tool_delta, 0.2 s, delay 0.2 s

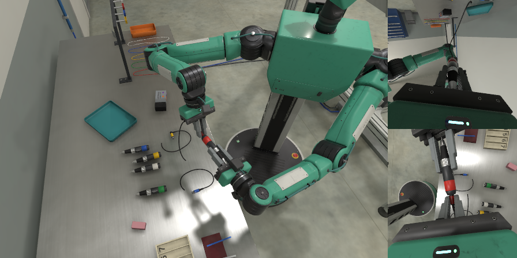R 24 690 508, 16 95 -28, -84 -2 -55, 11. L 69 697 440, -55 0 84, -81 -26 -53, 25. Camera 936, 0 80 60, 100 0 0

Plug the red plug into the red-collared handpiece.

R499500500500500500523 L499500498500500500475
